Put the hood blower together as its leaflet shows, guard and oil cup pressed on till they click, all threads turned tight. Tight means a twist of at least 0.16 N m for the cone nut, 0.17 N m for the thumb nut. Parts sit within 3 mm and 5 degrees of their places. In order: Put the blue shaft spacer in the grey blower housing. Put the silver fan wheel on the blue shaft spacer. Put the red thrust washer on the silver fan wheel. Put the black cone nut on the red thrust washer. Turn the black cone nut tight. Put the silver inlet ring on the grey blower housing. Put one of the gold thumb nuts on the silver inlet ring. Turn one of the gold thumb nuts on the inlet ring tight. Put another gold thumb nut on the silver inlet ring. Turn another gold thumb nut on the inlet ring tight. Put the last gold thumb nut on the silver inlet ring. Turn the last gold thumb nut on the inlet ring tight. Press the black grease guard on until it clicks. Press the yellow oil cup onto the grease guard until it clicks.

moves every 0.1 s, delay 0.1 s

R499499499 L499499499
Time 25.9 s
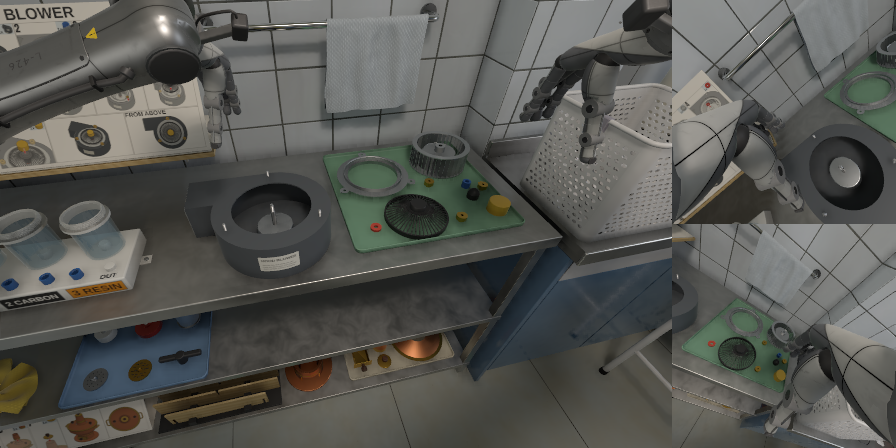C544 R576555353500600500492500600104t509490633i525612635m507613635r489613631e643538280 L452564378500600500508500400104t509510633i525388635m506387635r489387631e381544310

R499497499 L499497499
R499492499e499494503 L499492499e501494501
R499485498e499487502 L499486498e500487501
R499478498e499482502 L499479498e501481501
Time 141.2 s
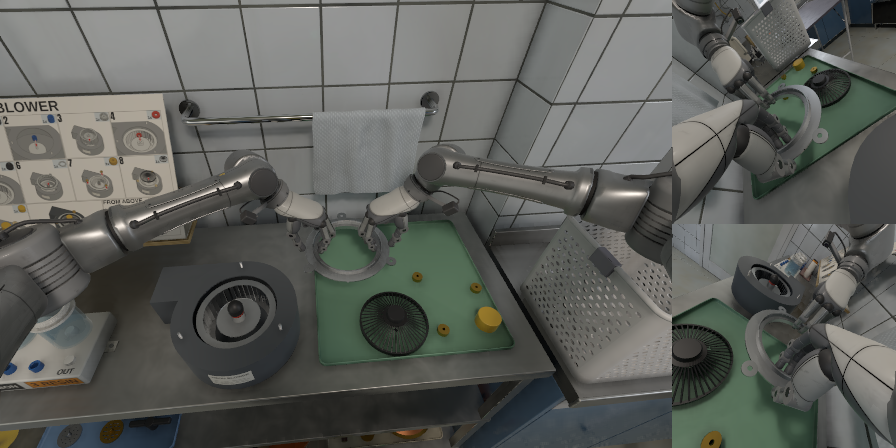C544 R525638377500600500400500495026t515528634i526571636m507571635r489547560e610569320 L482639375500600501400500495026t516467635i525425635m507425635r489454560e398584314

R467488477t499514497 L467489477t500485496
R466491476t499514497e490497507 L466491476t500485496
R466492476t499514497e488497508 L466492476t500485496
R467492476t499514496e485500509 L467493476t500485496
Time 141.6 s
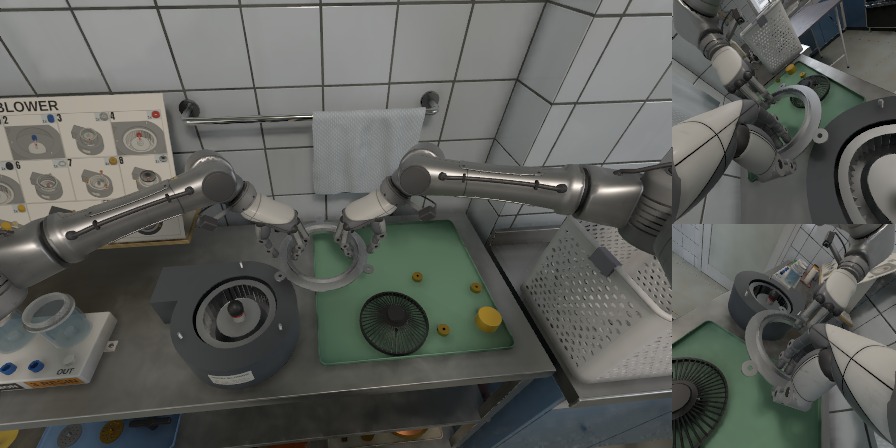C544 R510634368501600500400501495026t515528634i526571636m507571635r489547560e607567322 L468634365500600501400500495026t516467635i525425635m507425635r489454560e383582305

R468493476t499515496e485503508 L467494476t500485496
R467495475t499514496i499494498e482505509 L467495476t500485496
R467497475500500501500t499514497e481505509 L466498476t500485496
R466499475t499514496 L466499476t500485496
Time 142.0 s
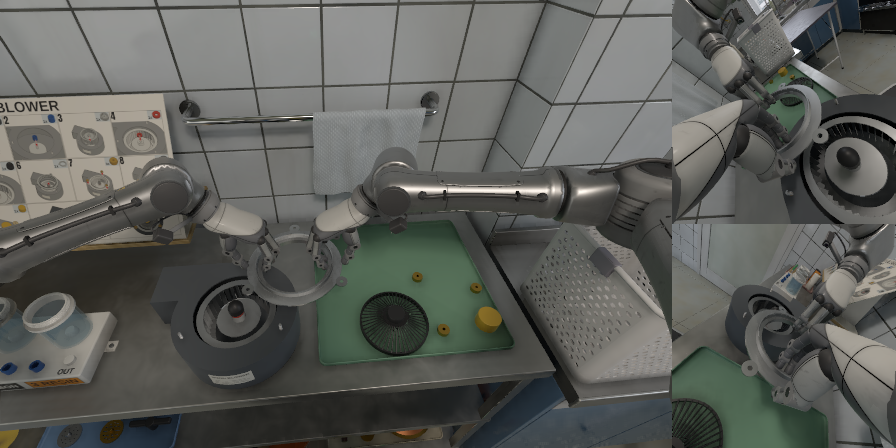C544 R498632359501600500400501495026t515528634i526571636m507571635r489547560e601567326 L455632357500600501400500495026t516467635i525425635m507425635r489454560e370579295

R467499476t499515497 L467499476t500485496
R467499476t499515497m500494498 L467500476t500485496e478488473
R468498475t499515497 L467500476t500485496
R469499477t499515496 L468500477t500485495
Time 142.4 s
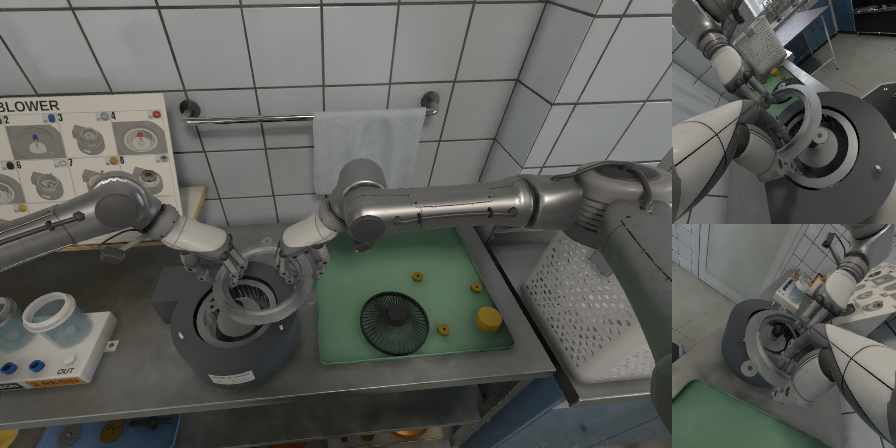C544 R483631349500600500400500495026t515528634i526570635m507571635r489547560e592570330 L441632347500600501400500495026t516467635i525425635m507425635r489454560e359574282

R472500479500500501500t499515496 L471500479t500485495
R479503483t499514496 L478503484t500485496
R488506489t499514496 L487507490t500486496
R495506494t499514496 L495507495t500486496
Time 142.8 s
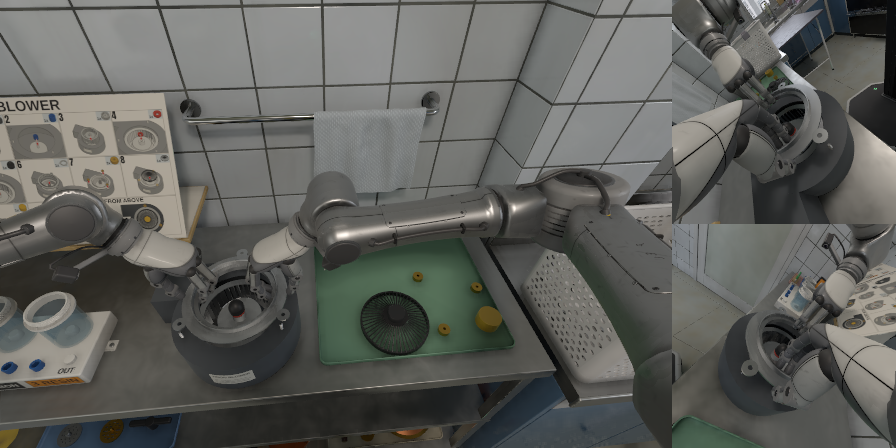C544 R471632341500600500400500495026t515529634i526571635m507571635r489547560e583575333 L428632339501600501400501495026t516467634i525425635m507425635r489454560e352569270

R499503498t499514496 L499503498t500486496
Rt499514496 Lt500485496
Rt499514496 Lt500485496
Rt499514497 Lt499486496
Rt499514497 Lt499486496
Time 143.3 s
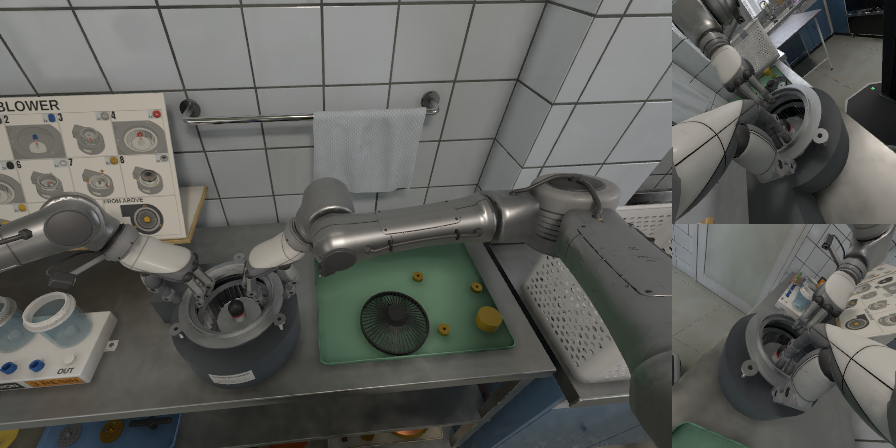C544 R469634339500600499400500495026t515528634i526571635m507571635r489547560e581577332 L426634337500600500400500495026t516467635i525425635m507425635r489454560e351570269

Rt499514497 Lt499486496
R503499499t499514496 L503499500t499486496
Rt499514496 Lt499486496
R502499499t499514496 Lt499486496
Rt499514496 Lt499486496
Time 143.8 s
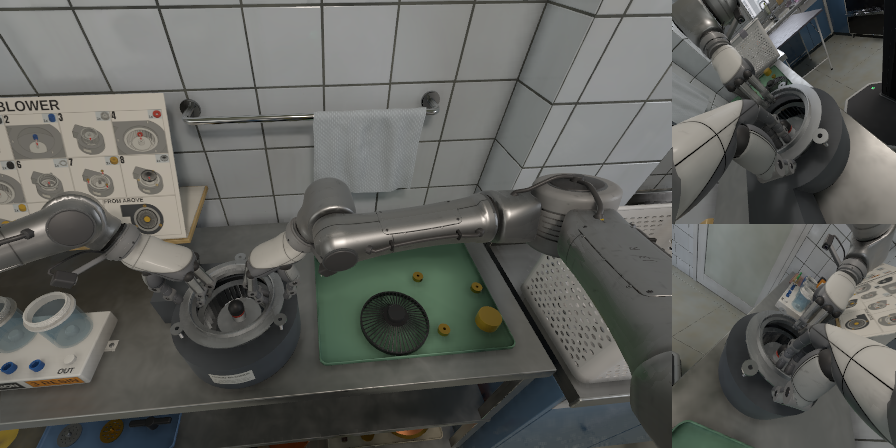C544 R469634339500600499400500495026t515528634i526571635m507571635r489547560e582577332 L427634338500600500400500495026t516467635i525425635m507425635r489454560e351570269

Rt499514496 Lt499486496
Rt499514497 Lt499486496i500507498
R500502499t499514497 L500501499t499486496
R500505499t499514497 L500504499t499486496
R500505499t499514496 L500505499t499486496
R500504499t499514496 L500505499t499486496
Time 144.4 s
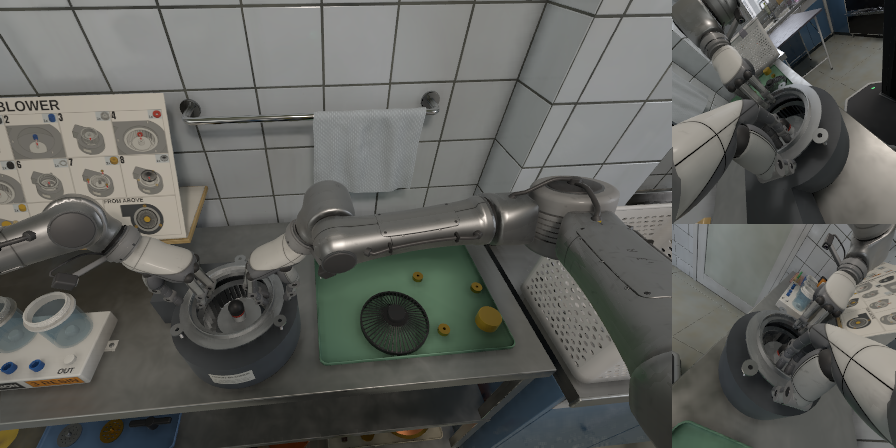C544 R469636339500600499400500495026t515528634i526571635m507571635r489547560e581577332 L426636338500600500400500495026t516467635i526425635m507425635r489454560e352571269

R501504499t499514496 L501505499t499486496
R501505499t498514496 L502504499t499486496
R501505499t498514496 L502504499t499486496
R501505499t498514496 L501504499t499486496
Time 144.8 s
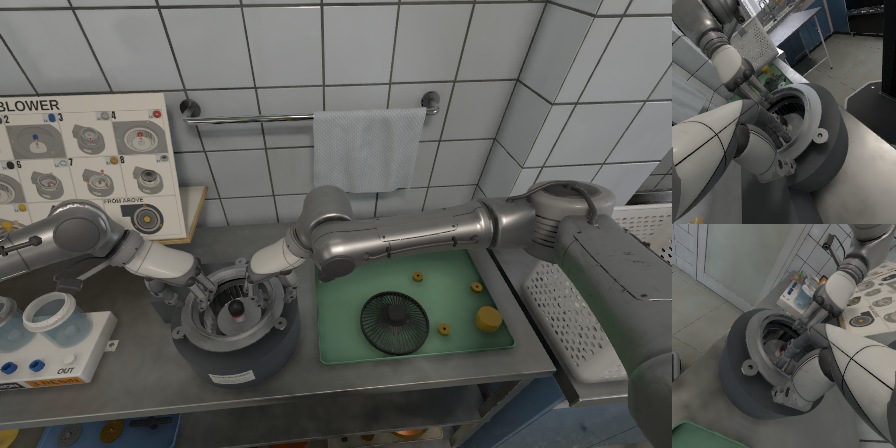C544 R469638339500600499400500495026t515528634i526571635m507571635r489547560e581579332 L426638338500600500400500495026t516467635i526426635m507425635r489454560e352572269

R501504499t498514496 L501504499t499486496
R501503499t498514497 L501503499t499486496
R501502499t498514497 L501502499t499486496
Rt498514497 Lt499486496
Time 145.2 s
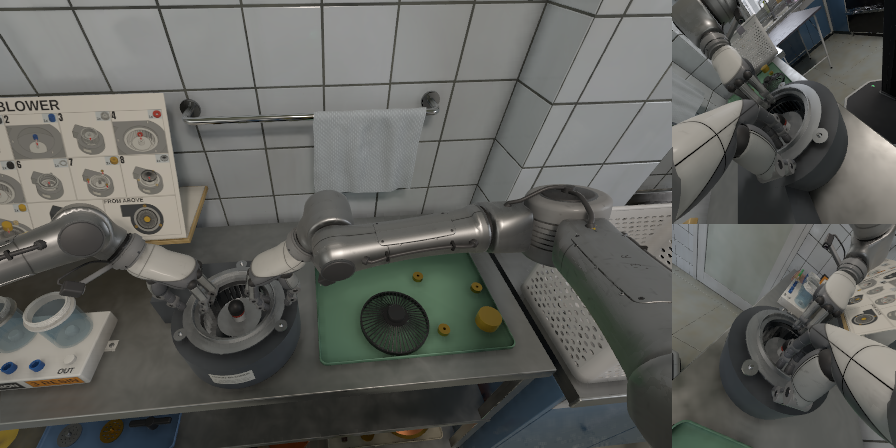C544 R469640339500600499400500495026t515528634i526571635m507571635r489547560e581581331 L426640338500600500400500495026t516467635i526425635m507425635r489454560e352573269

R501499499t498514496 Lt499486496
Rt498514496 Lt499486496
Rt499511498i499495499m500495498 Lt499489497i499505499m500505498
Rt500504499i500498499m500498499 Lt500496499i500502499m500502499
Rt500499500i500501500m500501500 Lt500501500i500499500m500499500
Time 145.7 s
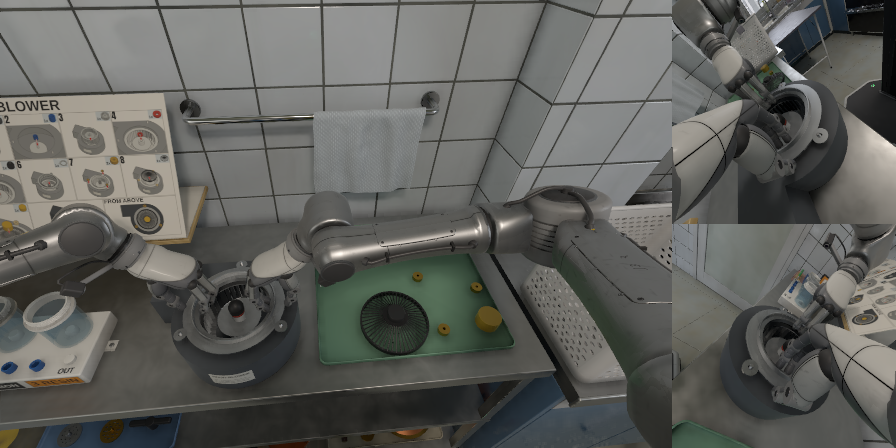C544 R469640339500600499400500495026t515528634i526571635m507571635r489547560e581581331 L426640338500600500400500495026t516467634i526425635m507425635r489454560e352573269

hold
Ri500501500m500501500 Lt500501500i500499500m500499500
R501498499t500498500i500503500m500503500r500499502 L501500499t500502500
Rt499495500i500506500m500507500r500498506 L501499499t499504500i500497500m500497500
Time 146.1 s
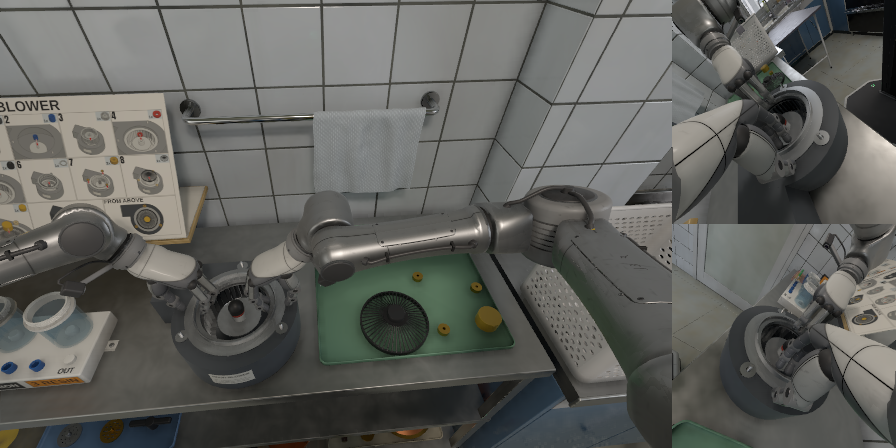C544 R469640339500600499400500495029t515527634i526572635m507572635r489547560e581581332 L426640338500600500400500495028t516468634i526424635m507423635r489454560e352573269

Rt499496500i500506500r500497507 Lt498510500i500495500m500495500r500501503
Rr500498507 Lt498512500i500496500m500497500r500502506
Rr500499505 Lt498511499i500499500m500499500r500503507
Lm500501500r500502507
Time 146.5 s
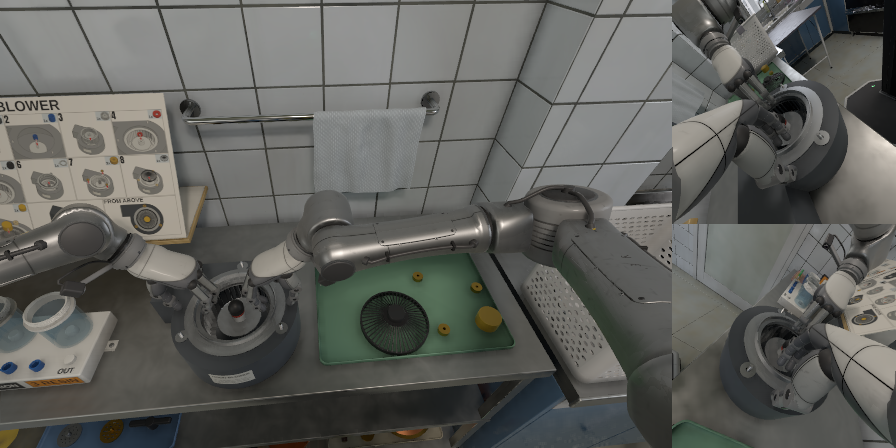C544 R469640339500600499400500495039t514523634i526579635m507579635r489544569e581581331 L426640338500600500400500495042t514478634i526419635m507419635r489456564e352573269

R501498499t500502500i500499500m500498500r500500502 L501498499500499500500t500499500i499502500m500502500r500500505
R502492499500501500500t500501500m500499500 L501494499500495500500t501496500
R505485501500503500500t500505500i500498500m500498500 L500488499500491500500r500500502
R516486505500504500500t500501500i500499500e513486500 L496481498500487500500t500498500
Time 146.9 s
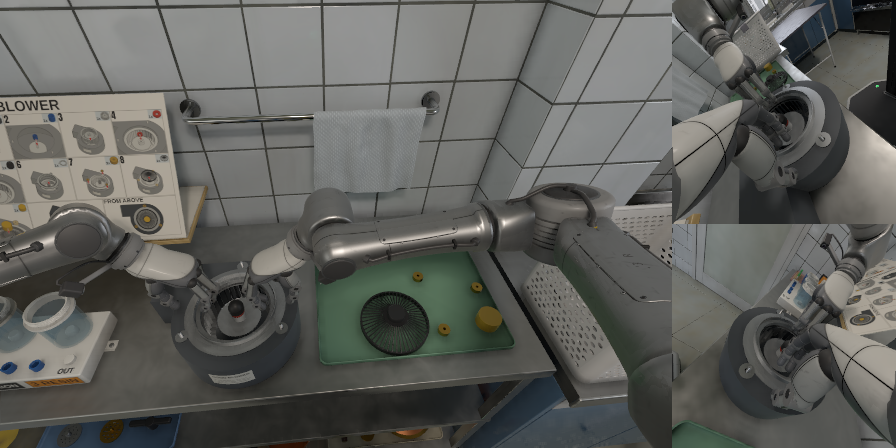C544 R469638339500600499400500496037t514524634i526578635m507578635r489544571e581580331 L426639337500600500400500490042t514479634i525421635m507421635r489456570e352573268

R529492510500505500500e524486496 L492477499501484500500
R541500515500505500500t500505499i499497500m500496499r500500499e533493490 L483476499501482500500
R547507518500505500500t500501500i500499500m500498500r500500501 L476476499500482500500
R549510518500505500500r500500501 L472476499500482500500
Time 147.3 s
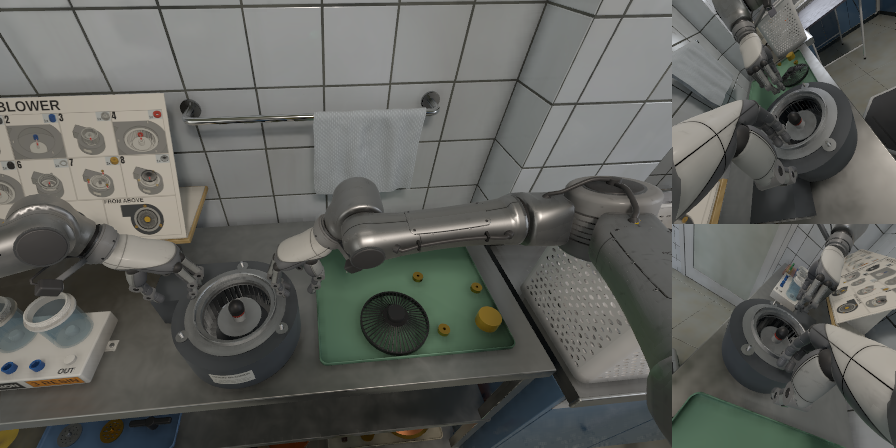C544 R483636345500600500400500504031t515528634i525576635m507575635r489544571e592575329 L420629338500600501406500466040t514478634i525421635m507421635r489457571e348565261

R549511519500505499500t500505499i500497499m500497499r500500499 L471476500500482500500
R549512519500505499500t500499500i500499500m499500500r500500499 L471476500500482500500
R549512519500505500500m500501500 L471477499500483500500
R549511519500505500500r500500501 L472477499500483500500
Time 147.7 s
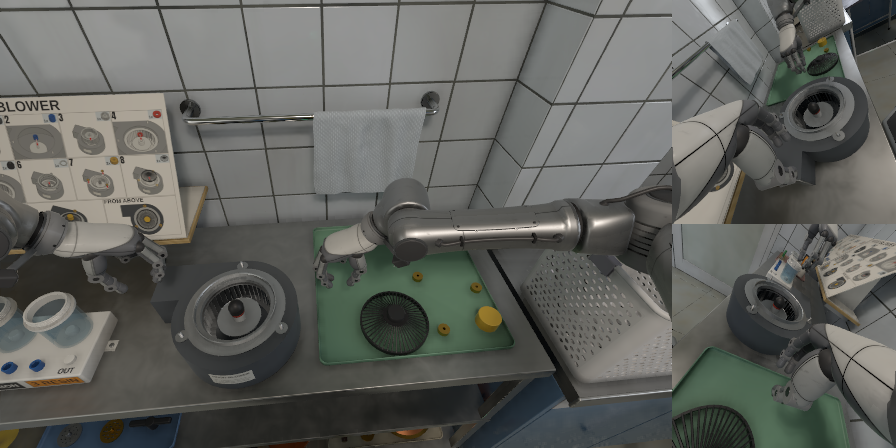C544 R501641352500600500401500511027t515530633i525574635m507573635r489544571e608574321 L409620338500600500417501444040t514478634i525421635m507421635r489457571e344553251

R550512519500506499500 L472476499500482500500
R549512519500506499500 L471476499500482501500
R549512519500505500500e518492486 L471476500500482501500
R548511519500505500500e516491487 L472477500500483500500
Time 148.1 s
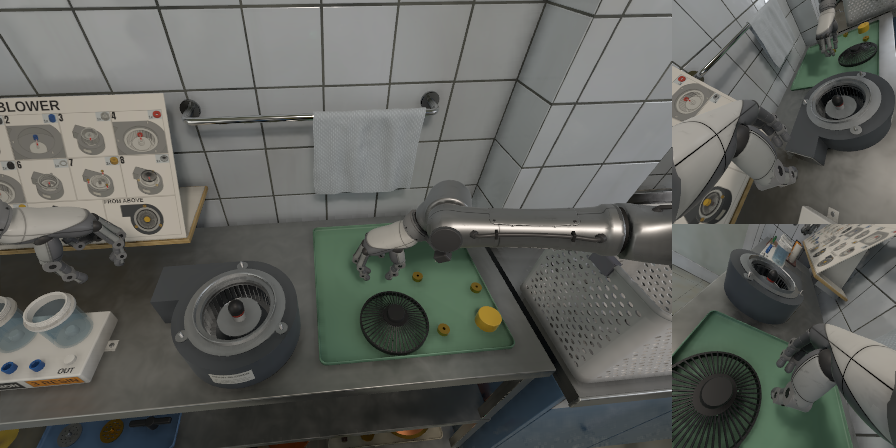C544 R525647362500600499402500520032t515527634i526575635m507575635r489544571e619571313 L394609338500600500438500422040t514478634i525421635m507421635r489457571e344541241

R548511518500505499500 L473478499500483500500
R541510515500505499500 L477481499500482500500
R534508513500505500500 L482484499500482500500
R525505510500505500500 L487489499500485501500
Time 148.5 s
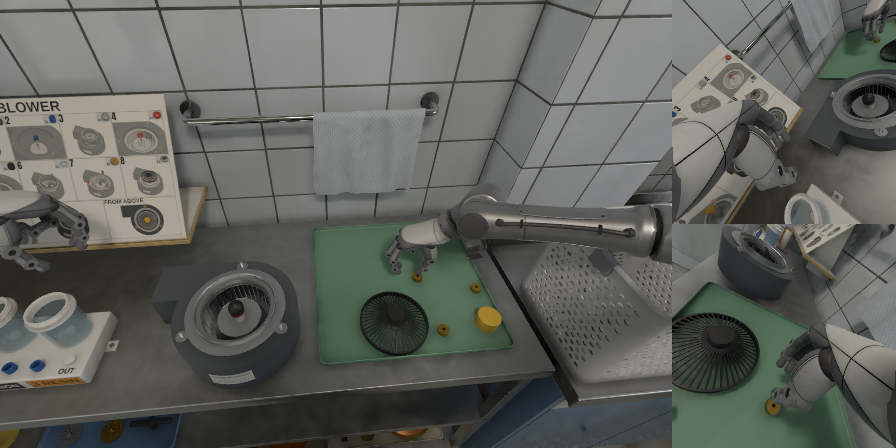C544 R544652370500600499404500527032t515527634i526575635m507575635r489544571e626569307 L383601339501600500461501408040t514478634i525421635m507421635r489457571e345531234

R516503506501504499500 L492493499500489501500
R508501502 L496496499
R503500500
R501499499500500500500
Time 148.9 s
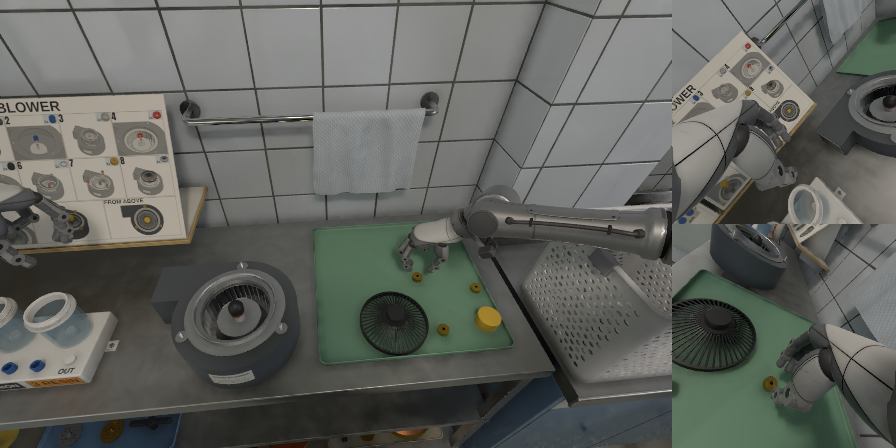C544 R551653372500600500405500531032t515527634i526575635m507575635r489544571e628569305 L379598339500600500473500404040t514478634i525421635m507421635r489457571e346528232

R500499499
hold
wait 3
R499499499
hold
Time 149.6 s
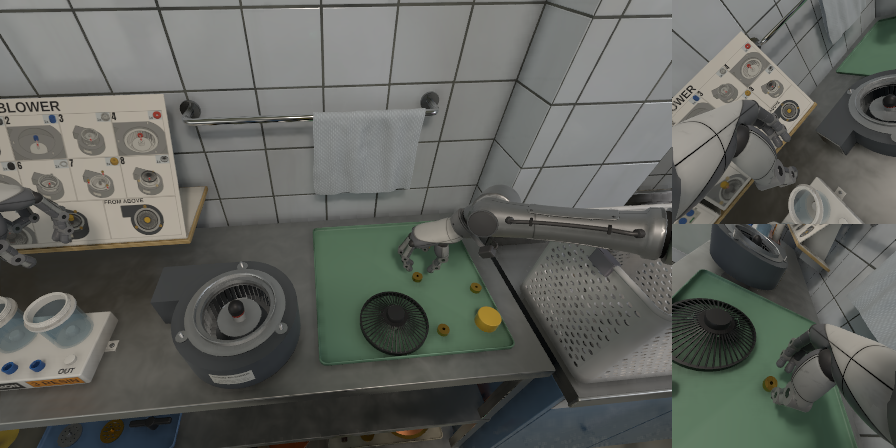C544 R551653372500600500405500531032t515527634i526575635m507575635r489544571e628569305 L379598339500600500473500404040t514478634i525421635m507421635r489457571e346528232

hold
hold
R502503498
R502508498
R502514498
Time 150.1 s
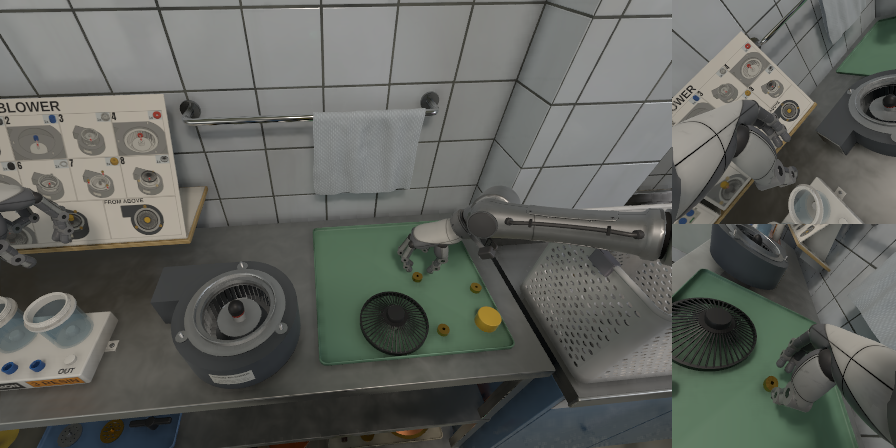C544 R551654372500600500405500531032t515527634i526575635m507575635r489544571e628569305 L379598339500600500473500404040t514478634i525421635m507421635r489457571e346528232

R501517498 L501499499500499500500
R500514499
R501509500
R500505499
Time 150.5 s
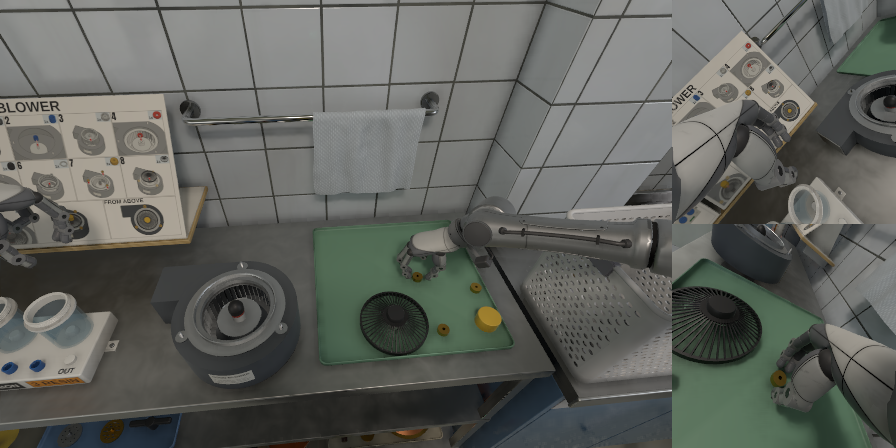C544 R551661372500600499405500531032t515527634i526575635m507575635r489544571e626573305 L379598339500600500474500403040t514478634i525421635m507421635r489457571e346528232

R500501498
hold
Rt500501500i500499500m500499500
Rt501504500i500496500m500496500
Ri500496500
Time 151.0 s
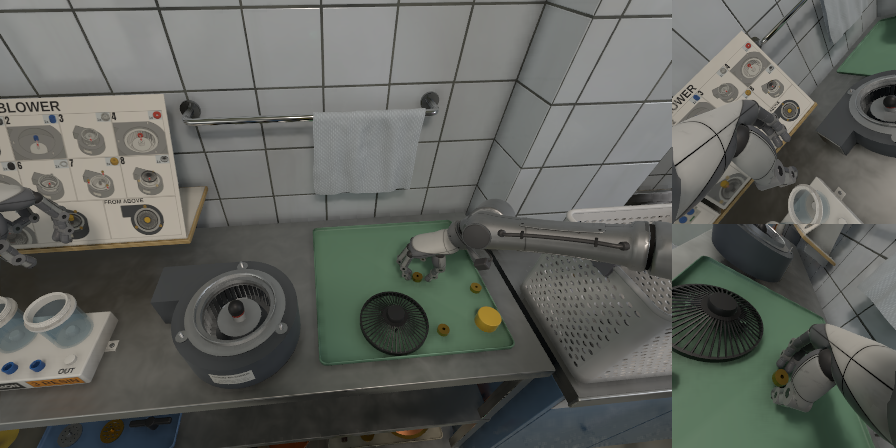C544 R551662372500600500405500531032t515527634i526575635m507575635r489544571e626574305 L379598339500600500474500403040t514478634i525421635m507421635r489457571e346528232

Rt501504500i500496500m500495500
Ri500496500m500495500
Rt500503500i500496500m500495500
Ri500495500m500495500
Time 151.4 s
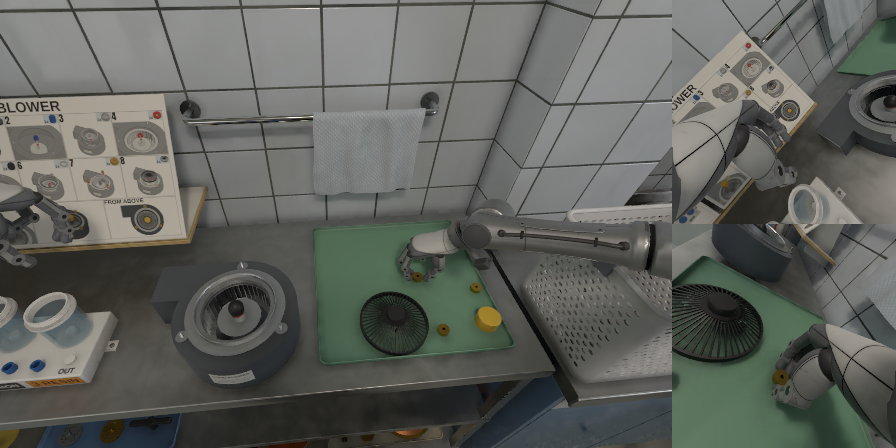C544 R551662372500600500405500531023t515531634i526570635m507570635r489544571e626574305 L379598339500600500474500403040t514478634i525421635m507421635r489457571e346528232

Rt500498500i500497500m500501500
Rt500505499i499498499m500498499r500500499
Rt501513496i499496498m499495497r500500497
Rt501513497
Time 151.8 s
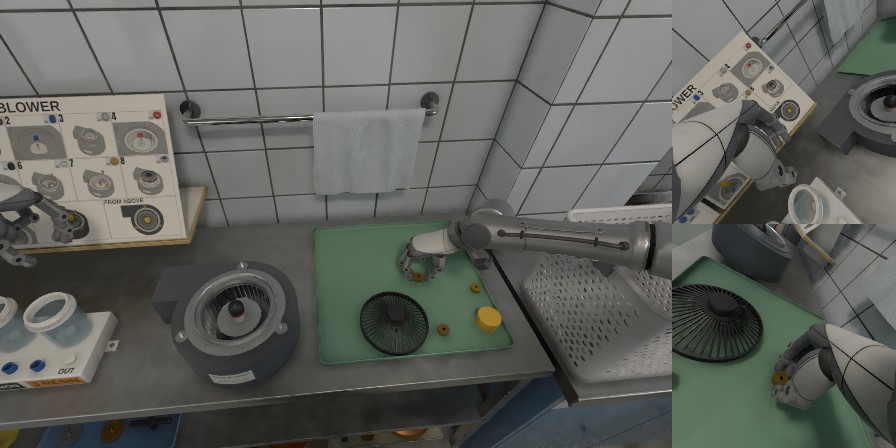C544 R551662372500600500405500531021t515530634i526567636m507568635r489544571e626574305 L379598339500600500474500403040t514478634i525421635m507421635r489457571e346528232

Rt501511497i499495498r500500497
Rt500510498r500500497
Rt500510498r500500497
Rt500510498r500500497
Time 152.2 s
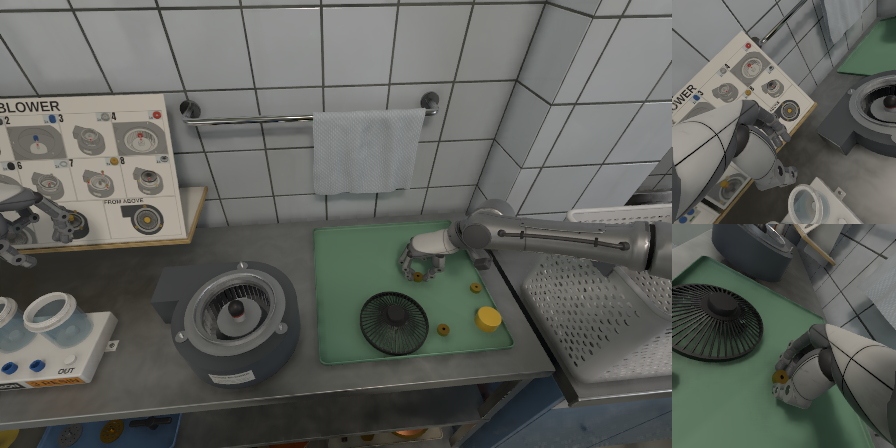C544 R551662372500600500405500531018t516533634i525567635m506567635r489544567e626574305 L379598339500600500474500403040t514478634i525421635m507421635r489457571e346528232

R500498499t500510497r500501497
R500493499500496500500t500510497r500501497
R498488499500491500500t500510497r500501497
R490484495500487500500t500511497i499494499m500494498
